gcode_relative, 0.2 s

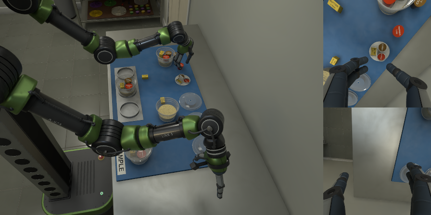R 665 -420 202, 0 0 -100, -20 98 0, 126, tips 0 -75 146, 12 74 147, -12 74 147. L 731 238 146, 0 0 -100, 88 48 0, 40, tips 0 29 145, 12 -28 147, -12 -28 147. Base. Camera 429 -709 985, 12 61 -78, 98 -17 2

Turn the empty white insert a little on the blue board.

T1 G91 G1 X0.1 Y-0.3 Z-18.0
T2 G91 G1 X-0.1 Y0.3 Z-17.4 A0.0 B0.0 C0.0 S40.4
